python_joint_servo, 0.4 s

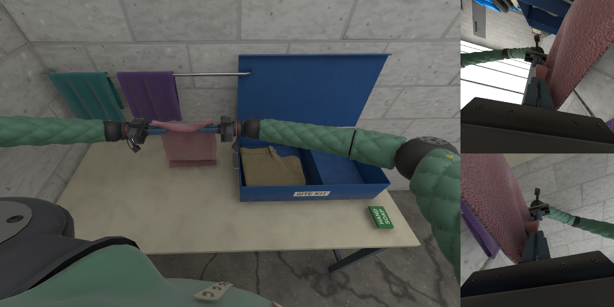R joints 72 12 -101 87 5 37 67, 642 337 335, -37 93 0, -93 -37 7, 4. L joints 57 89 -93 108 16 55 50, 586 476 335, 38 -93 0, 92 38 -6, 5. Torso joints 923. Base. Head 20 49. Camera 137 35 859, 61 22 -76, 34 -94 0
right.servo_j([1.264, 0.217, -1.766, 1.515, 0.094, 0.640, 1.162])
right.gripper.move(0.004)
left.servo_j([1.001, 1.561, -1.628, 1.878, 0.273, 0.953, 0.874])
left.gripper.move(0.005)
torso.move(0.923)
base.move(0.000, 0.000, 0.000)
head.move(0.351, 0.851)

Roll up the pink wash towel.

right.servo_j([1.185, 0.257, -1.739, 1.584, 0.006, 0.595, 0.977])
right.gripper.move(0.006)
left.servo_j([0.940, 1.570, -1.658, 1.916, 0.305, 0.953, 0.576])
left.gripper.move(0.006)
